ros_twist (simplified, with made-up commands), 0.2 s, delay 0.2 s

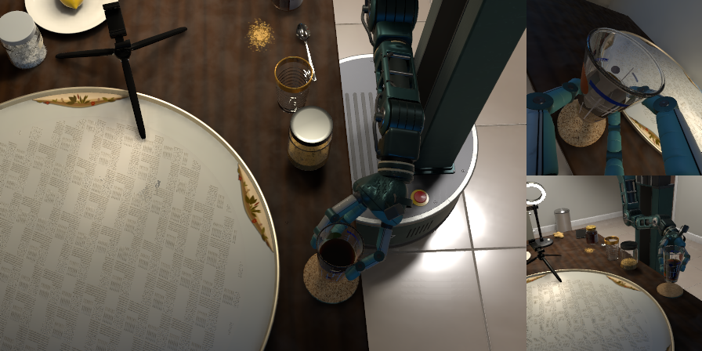R 234 531 107, 73 55 -41, 61 -79 1, 56, tips 0 -56 154, 26 15 157, -19 11 158. Camera 371 948 1294, -2 -42 -91, -100 4 0

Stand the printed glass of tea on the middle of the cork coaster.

twist: {linear: {x: -0.003, y: 0.000, z: 0.000}, angular: {x: 0.00, y: 0.00, z: 0.00}}
gripper: {position: 0.040}
thumb: {thumb_x: 0.000, thumb_y: 0.000, thumb_z: 0.000}
index: {index_x: 0.000, index_y: 0.000, index_z: 0.000}
middle: {middle_x: 0.000, middle_y: 0.000, middle_z: 0.000}
